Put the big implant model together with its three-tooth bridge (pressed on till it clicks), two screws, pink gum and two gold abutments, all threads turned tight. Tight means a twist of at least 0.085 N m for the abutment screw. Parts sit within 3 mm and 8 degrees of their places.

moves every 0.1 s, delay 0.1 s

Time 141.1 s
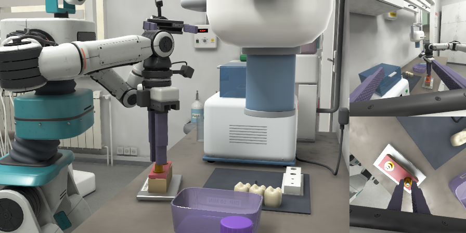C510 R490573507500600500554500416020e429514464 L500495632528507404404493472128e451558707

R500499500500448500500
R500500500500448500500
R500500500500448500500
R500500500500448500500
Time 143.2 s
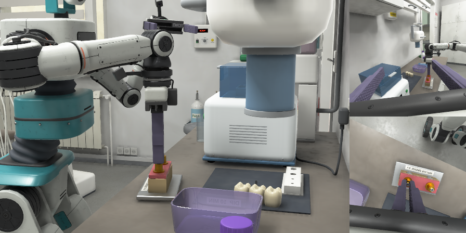C510 R490572507501600500501500600009e428514464 L500495632528507404404493472128e452558707

R500501500500513500500
R500501500500528500500
R500501500500540500500
R500501500500548500500
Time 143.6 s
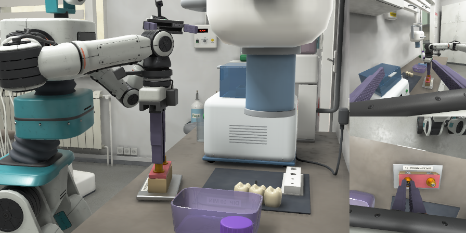C510 R490572507501600500530500595009e428514464 L500495632528507404404493472128e452558707

R500501500500552500500e499497499
R500501500500552500500
R500501500500552500500
R500501500500552500500
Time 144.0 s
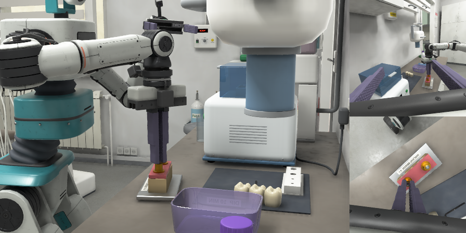C510 R490572507500600500589500546009e429513464 L500495632528507404404493472128e452558707

R500501500500552500500
R500501500500552500500
R500501500500552500500
R500501500500552500500
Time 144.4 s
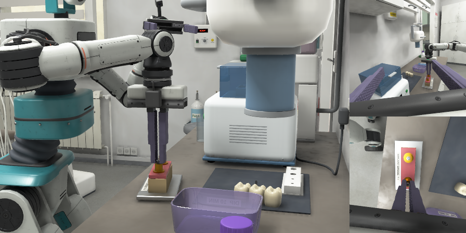C510 R490572507500600500595500468009e429514464 L500495632528507404404493472128e452558707

R500501500500553500500e499496499
R500501500500553500500
R500501500500552500500
R500501500500552499500
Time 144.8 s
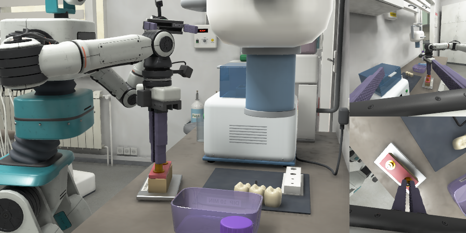C510 R490572507500600500543500410009e429513464 L500495632528507404404493472128e452558707

R500501500500552499500
R500501500500552500500
R500501500500552500500
R500501500500552500500
